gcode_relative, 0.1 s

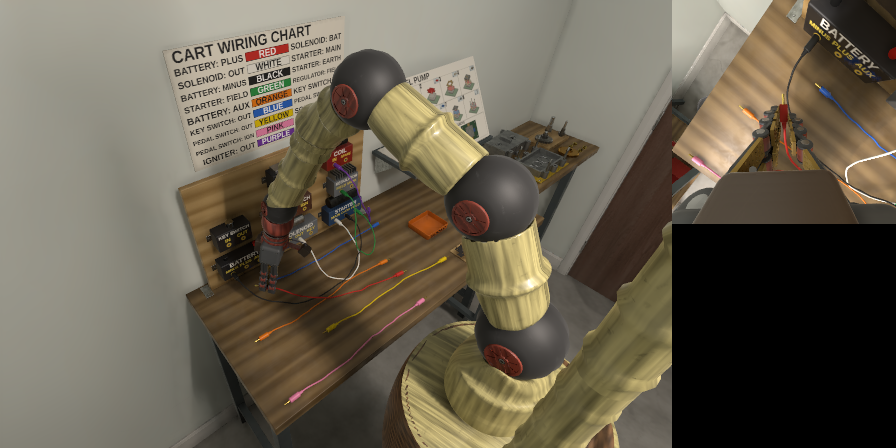R 630 1 1003, 15 13 -98, 50 -87 -4, 11. Camera 45 434 1833, 47 -59 -65, -78 -63 1

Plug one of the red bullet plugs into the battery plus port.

G91 G1 X13.0 Y-2.7 Z5.2 A-0.3 B-0.1 C-5.5 S0.0
